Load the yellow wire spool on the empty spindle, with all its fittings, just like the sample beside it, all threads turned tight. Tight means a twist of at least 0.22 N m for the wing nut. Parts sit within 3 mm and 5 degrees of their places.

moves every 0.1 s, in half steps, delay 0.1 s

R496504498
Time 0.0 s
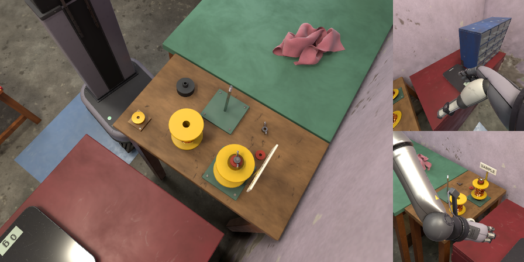C569 R398593287577564501486519403081t513490603i518589604m503590605r489590602e405528356

B499504506
B495513520
B490525538
B486536554
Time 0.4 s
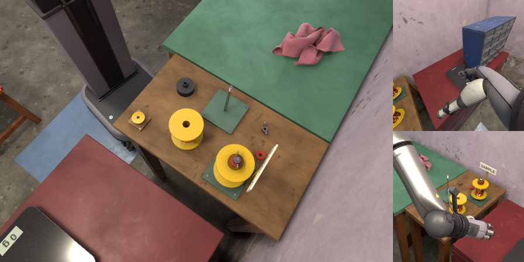C569 R403594289577564504489519402081t513490603i518589604m503590605r489590602e407528358

B483541562
R500500502 B483541562
B485535554
B490525539
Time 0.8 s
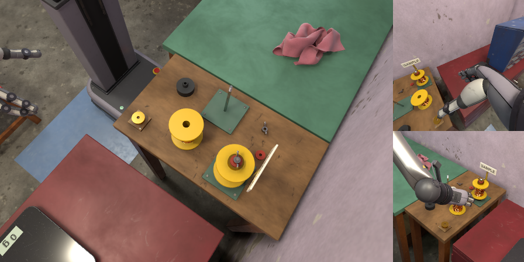C569 R435593309574565517506518402081t513490603i518589604m503590605r489590602e425528376

B495513520
hold
hold
hold
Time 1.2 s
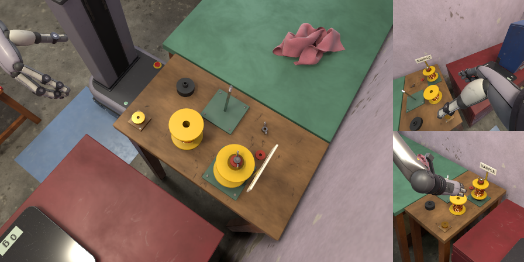C569 R442594315574564521511519402081t513490603i518589604m503590605r489590602e431528383

hold
hold
hold
hold
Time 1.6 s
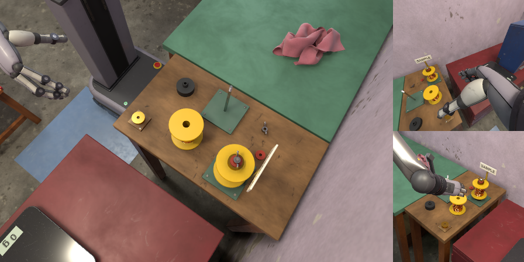C569 R442593315574564521511519402081t513490603i518589604m503590605r489590602e431528384

hold
Re497490530
Re481484532
Re467478533
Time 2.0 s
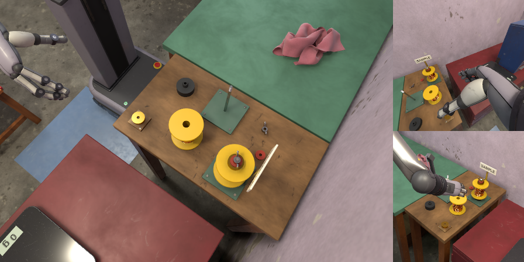C569 R442594315574564521511519402081t513490603i518589604m503590605r489590602e431528384

R510510501
R530522505498498504500e529502533
R563540510493496505500e563514538
R595556517491494509500
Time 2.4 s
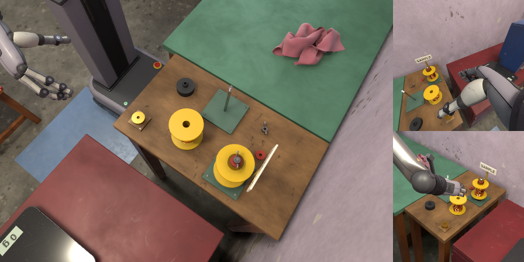C569 R444595316573565521512518402081t513490603i518589604m503590605r489590602e427526385

R616572523491492511500
R621582533489492511500e576526551
R616592543489492511500e569528555
R607600556489492511500e551520551
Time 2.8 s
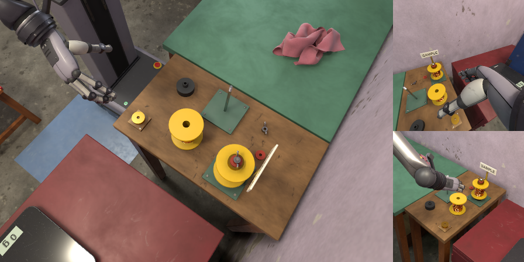C569 R461605319569570520515513402081t513490603i518589604m503590605r489590602e438530387

R596606569489492513500e538516544
R583610578489492513500e533514537
R570612587487492513500e539520536
R562614592489492513500e549530537
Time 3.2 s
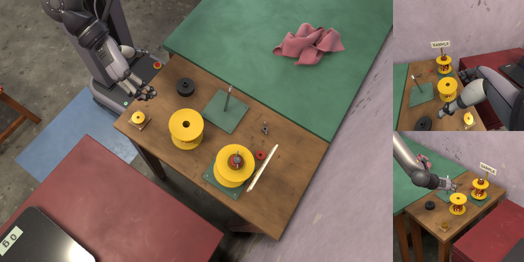C569 R476621330563575518518508402081t513490603i518589604m503590605r489590602e445534390

R555616596489492513500e557540539
R551616597489492513500e562548542
R547618595489492513500e563556536
R544618588489492513500e561562530
